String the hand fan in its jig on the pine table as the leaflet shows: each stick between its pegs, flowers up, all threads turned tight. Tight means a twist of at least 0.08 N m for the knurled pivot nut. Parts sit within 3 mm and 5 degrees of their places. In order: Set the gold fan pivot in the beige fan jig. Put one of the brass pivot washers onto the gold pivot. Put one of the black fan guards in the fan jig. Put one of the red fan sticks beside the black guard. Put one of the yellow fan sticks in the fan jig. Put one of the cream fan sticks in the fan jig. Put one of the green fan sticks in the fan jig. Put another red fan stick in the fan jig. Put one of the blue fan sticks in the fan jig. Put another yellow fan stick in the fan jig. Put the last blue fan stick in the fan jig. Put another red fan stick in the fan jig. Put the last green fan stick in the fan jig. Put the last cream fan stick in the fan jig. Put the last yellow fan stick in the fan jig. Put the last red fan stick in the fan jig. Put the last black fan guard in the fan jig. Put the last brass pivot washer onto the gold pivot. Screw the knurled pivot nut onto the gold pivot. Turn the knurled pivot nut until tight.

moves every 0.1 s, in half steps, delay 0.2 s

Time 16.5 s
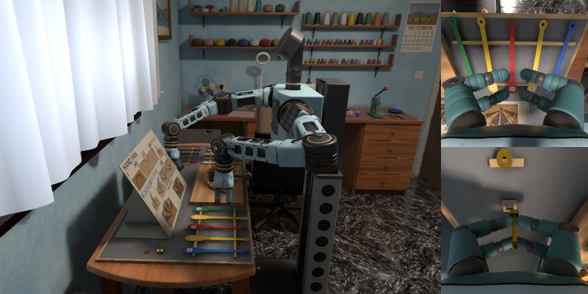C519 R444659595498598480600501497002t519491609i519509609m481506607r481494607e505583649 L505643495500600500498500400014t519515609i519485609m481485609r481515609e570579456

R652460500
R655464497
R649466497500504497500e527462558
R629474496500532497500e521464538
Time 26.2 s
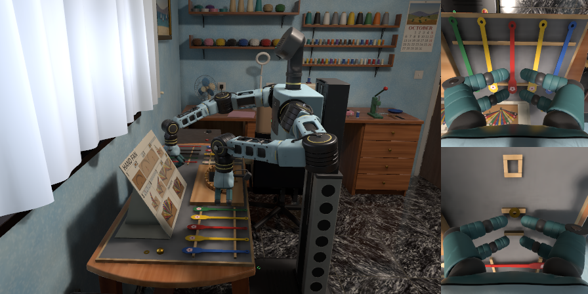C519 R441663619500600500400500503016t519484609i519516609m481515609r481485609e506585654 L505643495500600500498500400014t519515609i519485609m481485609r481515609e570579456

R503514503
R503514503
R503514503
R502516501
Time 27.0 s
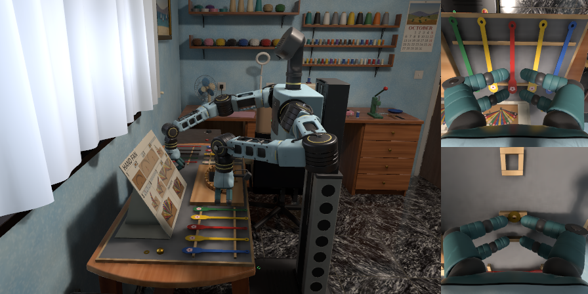C519 R441668620500600500400500502016t519484609i519516609m481515609r481485609e506588652 L505643495500600500498500400014t519515609i519485609m481485609r481515609e570579456

R503498503500500500500
Rt500500501
hold
Rt500500501
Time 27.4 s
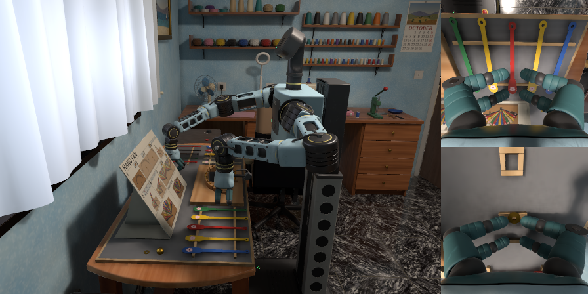C519 R441668620499600500400499502015t519484608i519516608m481515609r481485609e506588652 L505643495500600500498500400014t519515609i519485609m481485609r481515609e570579456

Rt500500501
Ri500500501
Rt500505500i500495500m500495500r500505500
hold
R503500500t500505500i500495500
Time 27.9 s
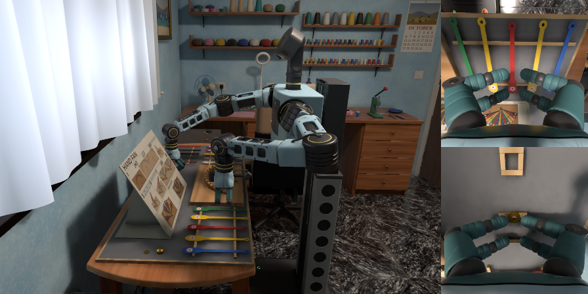C519 R441668620500600500400500502015t519484609i519516609m481515609r481485609e506588652 L505643495500600500498500400014t519515609i519485609m481485609r481515609e570579456

Rt500505500i500495500m500495500r500505500
Rt500501500i500499500m500495500r500505500
Rt500500499i500500499m500495500r500505500
Rm500495500r500505500
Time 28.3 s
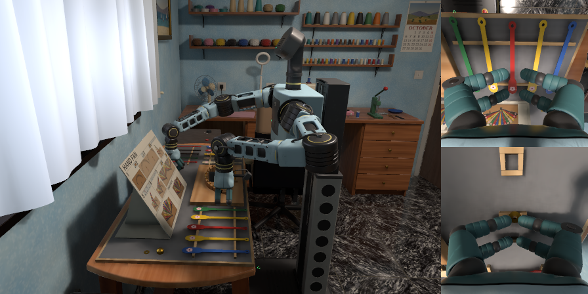C519 R441668620500600500400500502007t519489610i519512610m481510609r481490609e506588652 L505643495500600500498500400014t519515609i519485609m481485609r481515609e570579456

Rt500503498i500497498m500499499r500501499
Ri500496498m500499498r500501498
hold
hold
hold
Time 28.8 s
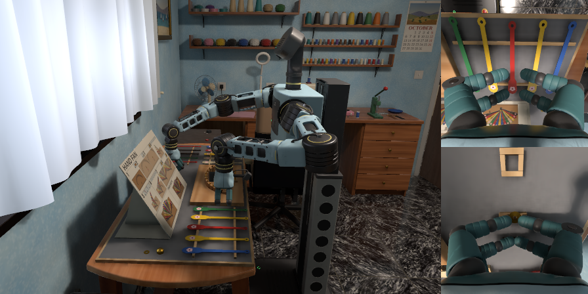C519 R441668619500600500400500502007t519489609i519513609m481507608r481493608e506588652 L505643495500600500498500400014t519515609i519485609m481485609r481515609e570579456

R504478501
R510456498500498500500
R527436489499488502500
R546430478500478503500
R569438466500466503500
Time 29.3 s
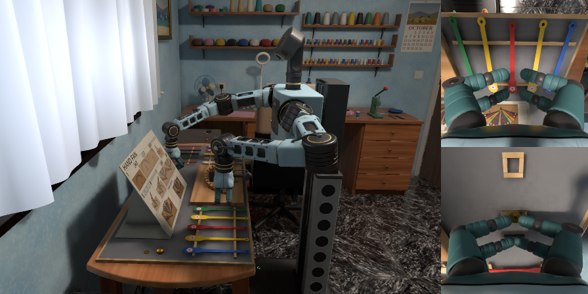C519 R442664619499600500400499502007t519489609i519513610m481507608r481493608e506587653 L505643495500600500498500400014t519515609i519485609m481485609r481515609e570579456

R581452457499458504500e509460549
R590466452499452504500e512464543
R594476450497450503500
R596480449497450503500
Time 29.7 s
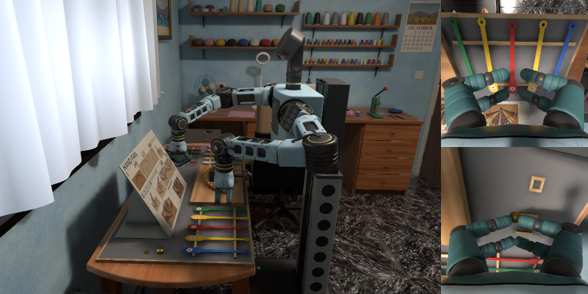C519 R451655613497600500401497484007t519489609i519513610m481507608r481493608e507580662 L505643495500600500498500400014t519515609i519485609m481485609r481515609e570579456

R597484447497450503500
R597484447497450503500
R597484447497450503500
R597484447497450503500
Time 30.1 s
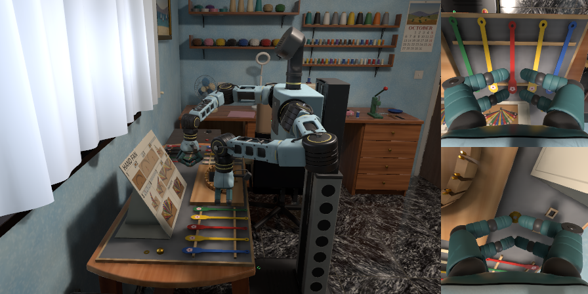C519 R466652605494600498409494458007t519489609i519513610m481507608r481493608e509576668 L505643495500600500498500400014t519515609i519485609m481485609r481515609e570579456

R595484446496450502500e498486496 Le498498499
R594484448496450502500
R594484448496450502500
R596484449496450502500
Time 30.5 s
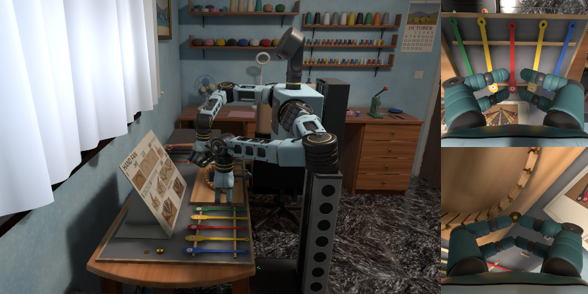C519 R480650596493600495424491436007t519489609i519513610m481507608r481493608e509574669 L505643495500600500498500400014t519515609i519485609m481485609r481515609e570579456

R596482449495448503500
R596482449495450503500
R592484451496452502500e490492468
R579486456497462500500e489492466
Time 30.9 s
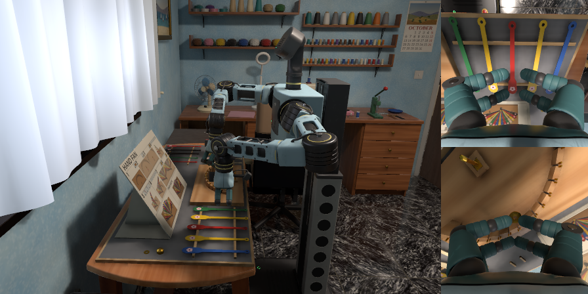C519 R495647588493599491444488418007t519489609i519513610m481507608r481493608e509572667 L505643495500600500498500400014t519515609i519485609m481485609r481515609e570579456

R566488463497472500500
R543492478
hold
R510498498498498499500
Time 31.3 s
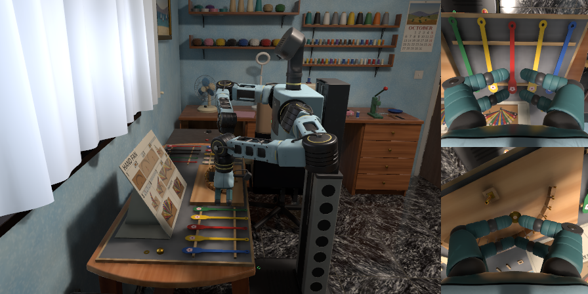C519 R508645580494599488463486408007t519489609i519513610m481507608r481493608e507571661 L505643495500600500498500400014t519515609i519485609m481485609r481515609e570579456

hold
hold
hold
B499496500
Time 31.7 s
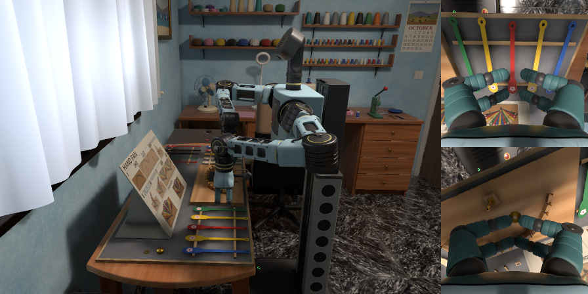C519 R509645580494599487464486408007t519489609i519513610m481507608r481493608e507571661 L505643495500600500498500400014t519515609i519485609m481485609r481515609e570579456

B496486500
B492476500
B491474500
B494482500
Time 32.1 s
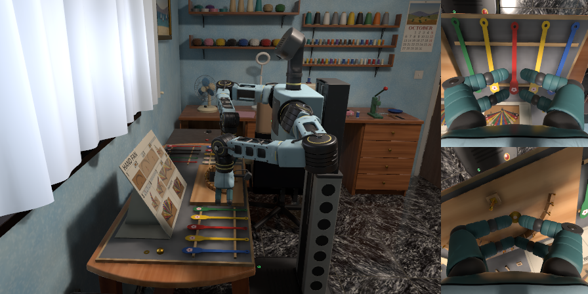C519 R510645584495599487464486408007t519489609i519513610m481507608r481493608e509571666 L506643499500600501498501400014t519515609i519485609m481485609r481515609e572579460

Ri500495497
hold
hold
hold
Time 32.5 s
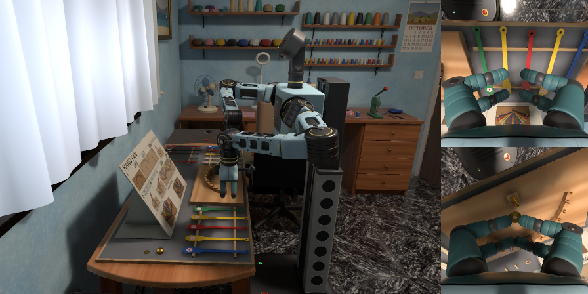C519 R512645591494599486464485408007t519489609i519513610m481507608r481493608e510571670 L508642506500600499498499400014t519515609i519485609m481485609r481515609e573579465

hold
hold
hold
hold
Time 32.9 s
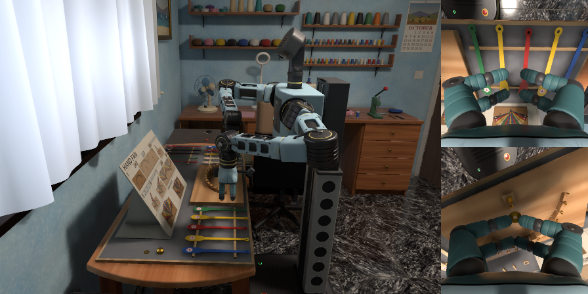C519 R512645589495599487464486408007t519489609i519513610m481507608r481493608e510571670 L508643504500600500498500400014t519515609i519485609m481485609r481515609e573579465

hold
hold
hold
hold
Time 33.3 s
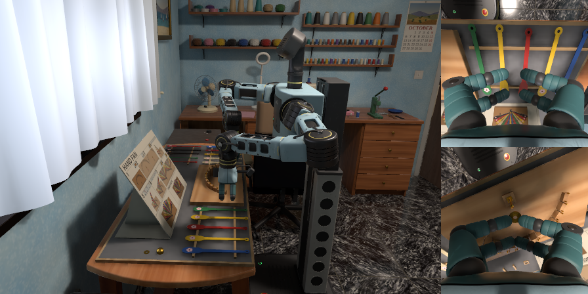C519 R512645589495599487464486408007t519489609i519513610m481507608r481493608e510571670 L508643504500600500498500400014t519515609i519485609m481485609r481515609e573579465

hold
R500514500
R500524500
R502524501
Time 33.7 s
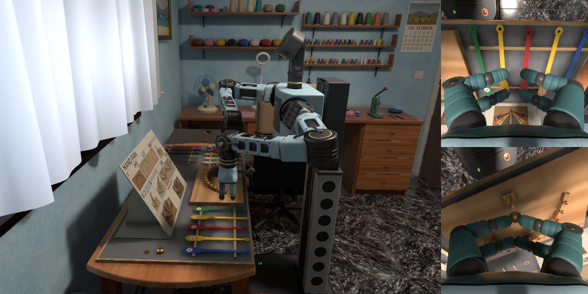C519 R512645589495599487464486408007t519489609i519513610m481507608r481493608e510571670 L508643504500600500498500400014t519515609i519485609m481485609r481515609e573579465

R502516501
hold
hold
hold
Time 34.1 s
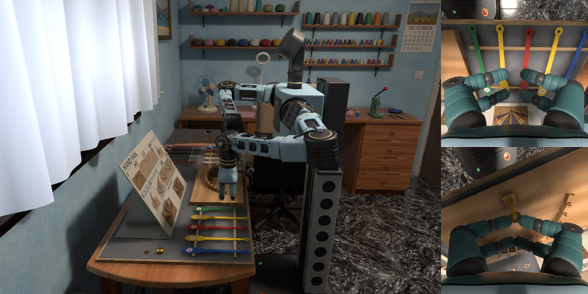C519 R512648589495599487464486408007t519489609i519513610m481507608r481493608e510573670 L508643504500600500498500400014t519515609i519485609m481485609r481515609e573579465

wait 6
R504500501
R506500502
R509502502
R510502500
R512502502
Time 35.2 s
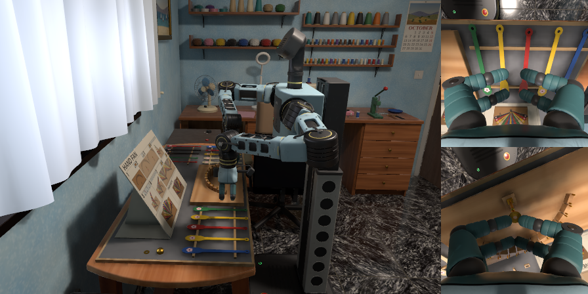C519 R512649589495599487464486408007t519489609i519513610m481507608r481493608e510573669 L508643504500600500498500400014t519515609i519485609m481485609r481515609e573579465

R512502502
R510504500
R507506501
R504508501
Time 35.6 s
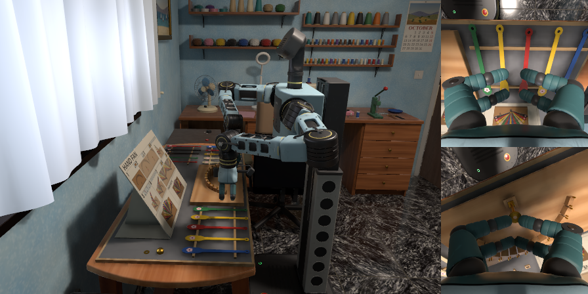C519 R513649589495599487464486408007t519489609i519513610m481507608r481493608e510573669 L508643504500600500498500400014t519515609i519485609m481485609r481515609e573579465

R503508503
R503510503
R503510503
R503510503
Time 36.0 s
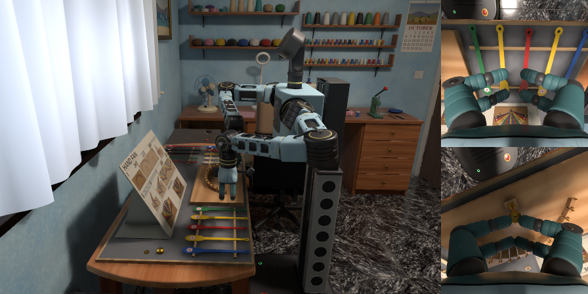C519 R514650589495599487464486408007t519489609i519513610m481507608r481493608e510574669 L508643504500600500498500400014t519515609i519485609m481485609r481515609e573579465

R502508501
R502510501
R502510501
R502512501
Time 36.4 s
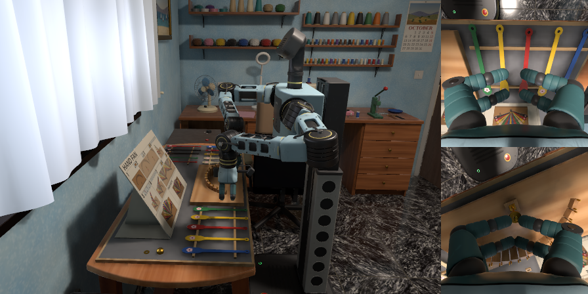C519 R514652589495599487464486408007t519489609i519513610m481507608r481493608e510575669 L508643504500600500498500400014t519515609i519485609m481485609r481515609e573579465

R502512501
R502514501
R502514501
R502514501
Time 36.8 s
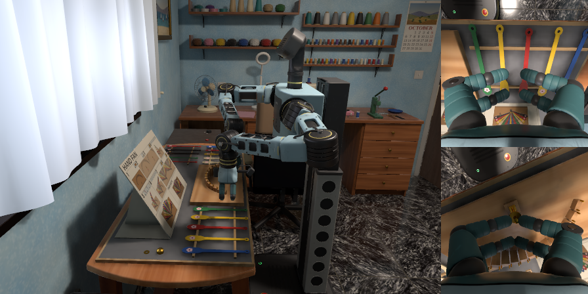C519 R514654589495599487464486408007t519489609i519513610m481507608r481493608e510576668 L508643504500600500498500400014t519515609i519485609m481485609r481515609e573579465

R502514501
R502514501
R503514503
R503514503
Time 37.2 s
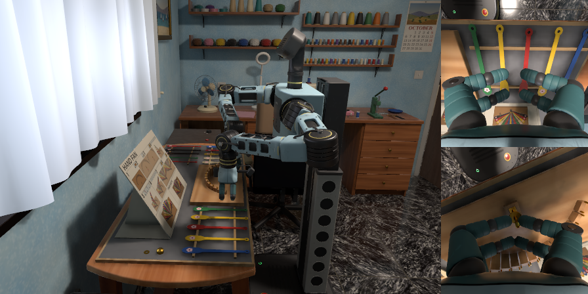C519 R514656589495599487464486408007t519489609i519513610m481507608r481493608e509577668 L508643504500600500498500400014t519515609i519485609m481485609r481515609e573579465

R503514503
R502514501
R502514501
R502514501t500502500i500494496
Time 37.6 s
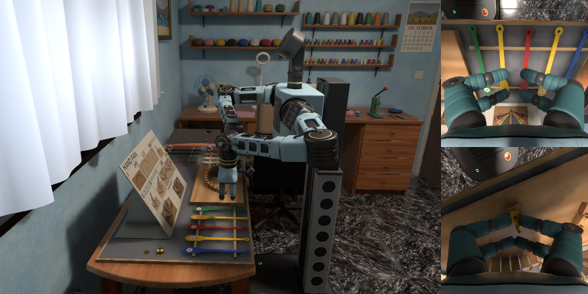C519 R514659589495599487464486408007t519489609i519513610m481507608r481493608e509579668 L508643504500600500498500400014t519515609i519485609m481485609r481515609e573579465

R500514503
R500512503
hold
hold
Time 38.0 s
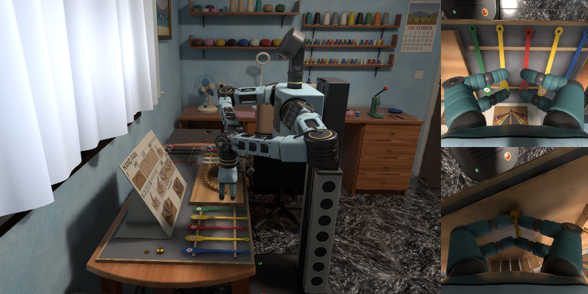C519 R514661589495599487464486408007t519488611i519512609m481507608r481493608e509580667 L508643504500600500498500400014t519515609i519485609m481485609r481515609e573579465

hold
Rt500503498i500496498
Rt500502499i500498499
Rt500499500i500501500m500501500r500499500
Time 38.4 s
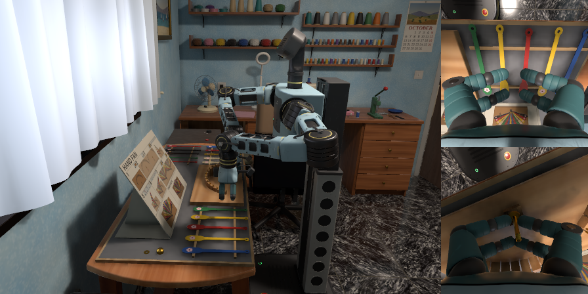C519 R514662589495599487464486408007t519488611i519512609m481507608r481493608e510581667 L508643504500600500498500400014t519515609i519485609m481485609r481515609e573579465

Rt500497500i500502500m500503500r500497500
Rt500495500i500504499m500505500r500495500
Rt500495501i500504500
Rt500496501i500501500
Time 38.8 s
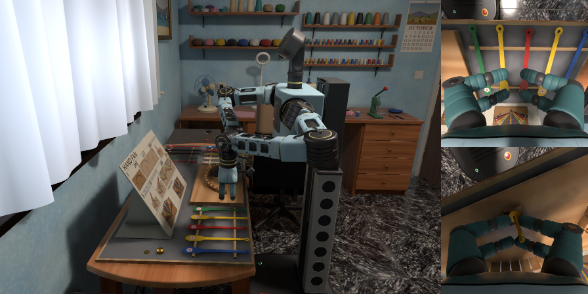C519 R514662589495599487464486408009t519488610i519513609m481508608r481492608e510581667 L508643504500600500498500400014t519515609i519485609m481485609r481515609e573579465

Rt500496501
R503500503
R503486503t500497501 L505506491
R502464504t500500501m500502500r500498500e499474507 L510516472
R492440519t500502499m500503501r500497501 L517532444
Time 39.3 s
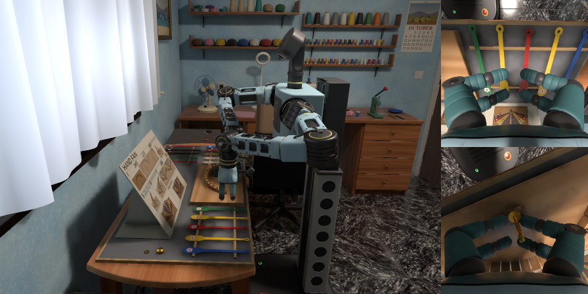C519 R514662589495599487464486408016t519483610i519515609m481512608r481488608e510581667 L508643504500600500498500400014t519515609i519485609m481485609r481515609e573579465

R478424544 L524546416
R461432574501496498500t500502498 L529558400
R444452601503492497500 L530564396
R434476619504488498500 L527562409e542512508
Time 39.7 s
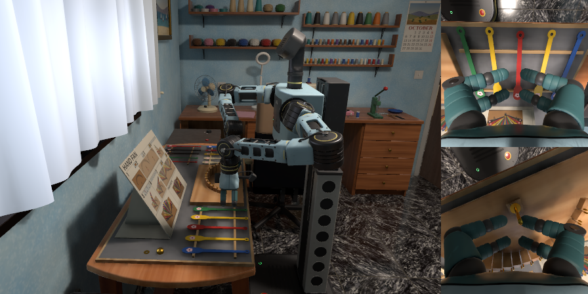C519 R513654591494599487464486408015t519483610i519515609m481514609r481486609e510576671 L510647497500600501498501400014t519515609i519485609m481485609r481515609e579581465

R428490627505486497500 L521556430e526508506
R428498630507486498500 L514542454e512500502
R427502631507486498500 L509524476
R427504631507486498500
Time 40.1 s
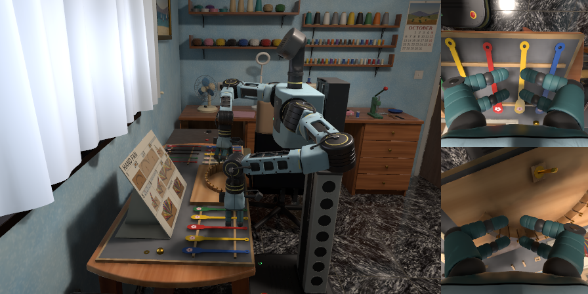C519 R503649607496599488469487406014t519484609i519515609m481515609r481485609e517572687 L514657482500600501498501400014t519515609i519485609m481485609r481515609e586583467

R427504634506486499500e550496556
R426504633507486501500
R426502633507486501500
R427502631508486499500
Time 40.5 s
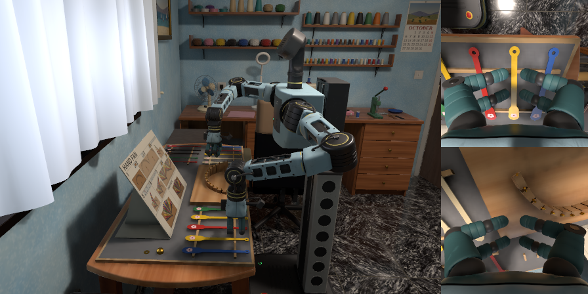C519 R490649630498600491477491403014t519484609i519515609m481515609r481485609e527571700 L515660479500600500498500400014t519515609i519485609m481485609r481515609e587583467

R429502633508486499500
R429504633507486501500e517504517
R429504633507486501500e511502509 Le496494499
R427504631507486501500e502500501
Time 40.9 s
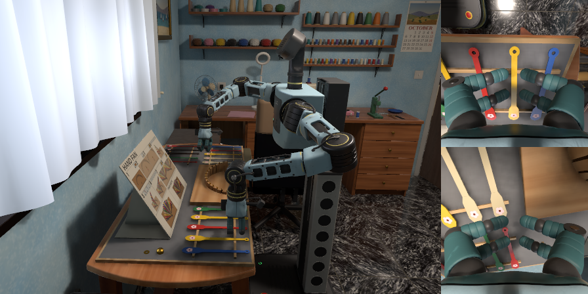C519 R478649650500600494484494401014t519484609i519515609m481515609r481485609e532572704 L515660479500600500498500400014t519515609i519485609m481485609r481515609e587583467

R427508631507486501500
R430516624507486501500
R437532616507486501500
R453546590
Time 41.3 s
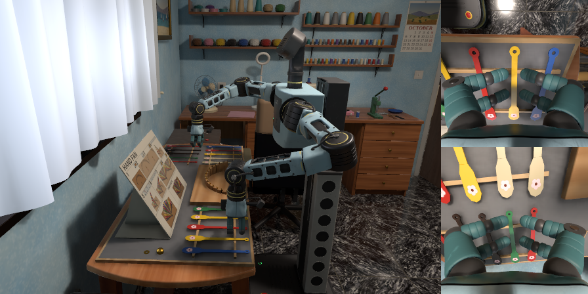C519 R468650668500600497491497400014t519484609i519515609m481515609r481485609e532572705 L515660479500600500498500400014t519515609i519485609m481485609r481515609e587582467

R471556559
R486548530
R496530512503498503500
hold
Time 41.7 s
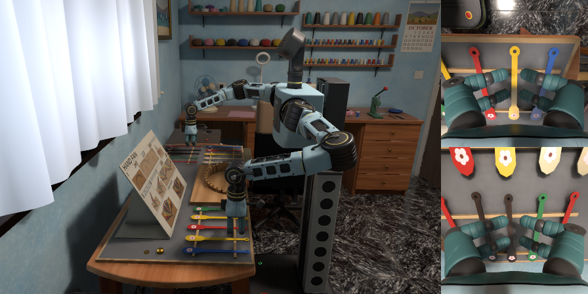C519 R459656684501600499497499400014t519484609i519515609m481515609r481485609e529576702 L515660479500600500498500400014t519515609i519485609m481485609r481515609e587582467

R502504501
hold
hold
hold
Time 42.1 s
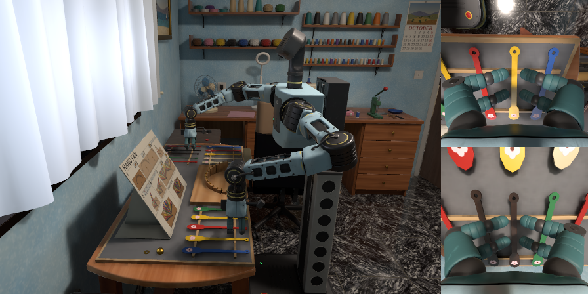C519 R459660685500600500498500400014t519484609i519515609m481515609r481485609e529578701 L515660479500600500498500400014t519515609i519485609m481485609r481515609e587582467

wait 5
R502512501
R503526503
R503538503
R504540501
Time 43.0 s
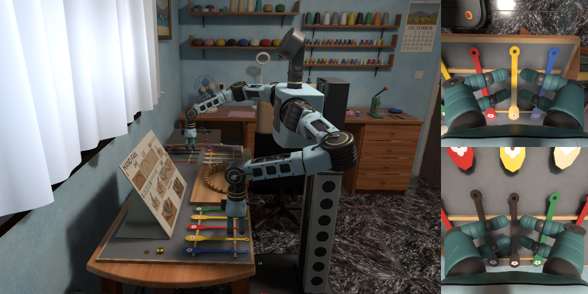C519 R459661685500600500498500400014t519484609i519515609m481515609r481485609e528579701 L515660479500600500498500400014t519515609i519485609m481485609r481515609e587582467

R504536501e490510490
R504528501
R503518500
hold
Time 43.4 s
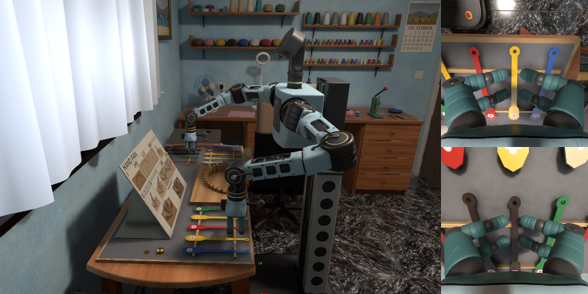C519 R459666685500600500498500400014t519484609i519515609m481515609r481485609e528581700 L515660479500600500498500400014t519515609i519485609m481485609r481515609e587582467

R502502501
hold
hold
hold
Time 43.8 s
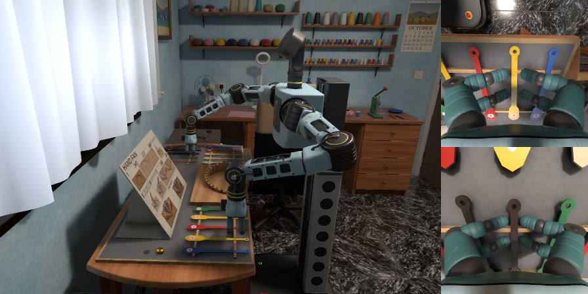C519 R459669685500600500498500400014t519484609i519515609m481515609r481485609e527581699 L515660479500600500498500400014t519515609i519485609m481485609r481515609e587582467

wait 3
Rt500505500i500495500m500495500r500505500
hold
Rt500505500i500495500m500495500r500505500
Rt500501500i500499500m500499500r500501500
Rt500501499i500498498m500497498r500503498
Rt500502497i500495496m500495495r500505495
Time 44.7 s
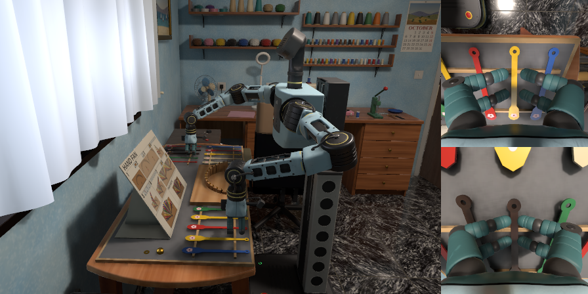C519 R459669685500600500498500400006t519489609i519511610m481512610r481488610e527581699 L515660479500600500498500400014t519515609i519485609m481485609r481515609e587582467

Rt500504497i500494495m500493495r500507495
hold
Rt500501500i500497499m500496498r500504498
Ri500500501m500499500r500501500
Ri500499500m500498499r500502499
Ri500500501
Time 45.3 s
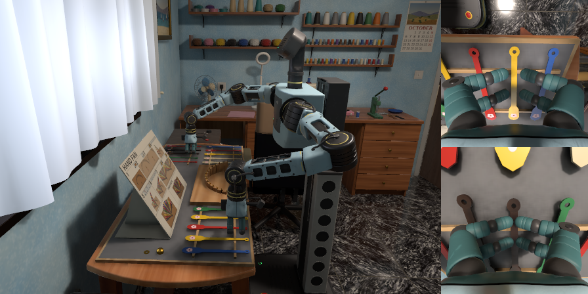C519 R459668685500600500498500400001t519491607i519508607m481509607r481491607e527581699 L515660479500600500498500400014t519515609i519485609m481485609r481515609e587582467

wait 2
R503482500
R507460495
R516436474499494502500t500501500i500498499m500497499r500503499
R530426447497486500500t500502499i500497498r500504498
R547436417497476500500m500496498
R556452396496466499500t500502499i500496498r500505498
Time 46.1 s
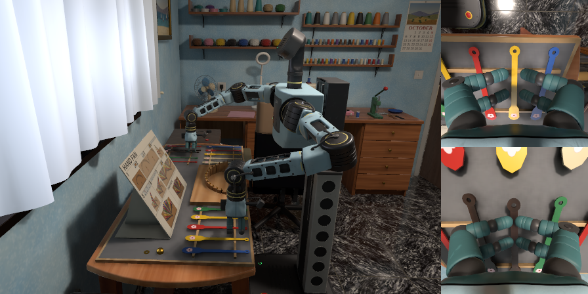C519 R460662684500600500499500400001t519491608i519508608m481509608r481491608e529577702 L514660479500600500498500400014t519515609i519485609m481485609r481515609e587582467

R564470382496460499500r500505497e505480504 Le497502500
R567480376497458497500e495486496
R568484375497456497500m500495497e487484487
R569486373495456496500 Le500502500
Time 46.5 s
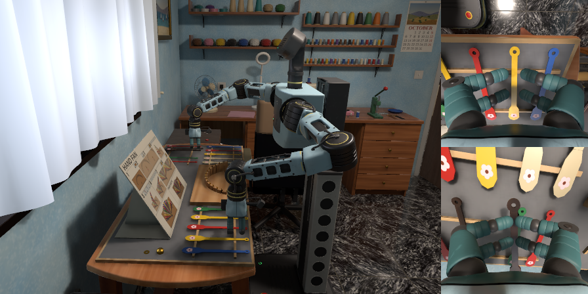C519 R467655670499600499514499401001t519491608i519508608m481509608r481491608e531574704 L515660479500600500498500400014t519515609i519485609m481485609r481515609e587582467

R571486375494456498500
R571488375495456496500
R569488373494456498500
R569488373495456496500
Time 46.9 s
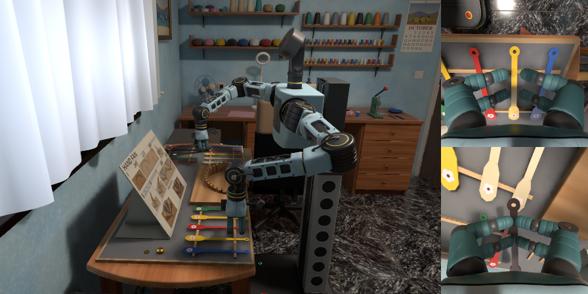C519 R477653650501600498536497407001t519491608i519508608m481509608r481491608e529572702 L515660479500600500498500400014t519515609i519485609m481485609r481515609e587583467

R569488373495456496500
R570486376495456496500
R570486376495456496500e451498430
R570486376495456496500e450496418
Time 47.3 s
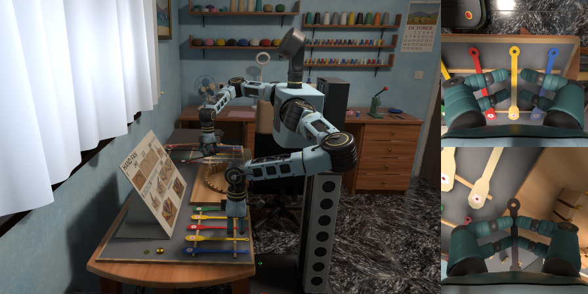C519 R487651631503600496557495418001t519491608i519508608m481509608r481491608e523572695 L515660479500600500498500400014t519515609i519485609m481485609r481515609e587583467

R568486375495456496500
R568488375495456496500
R570488376495456496500
R568488378497458497500
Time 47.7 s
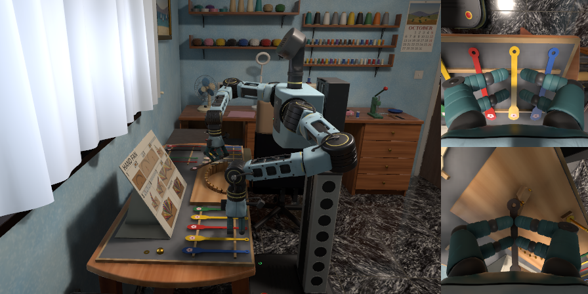C519 R499649608506600496577493436001t519491608i519508608m481509608r481491608e513571679 L515660479500600500498500400014t519515609i519485609m481485609r481515609e587583467

R564490382497460497500e471506389
R561494390497464497500i500497498e479506393
R549504414497476497500
R538512438
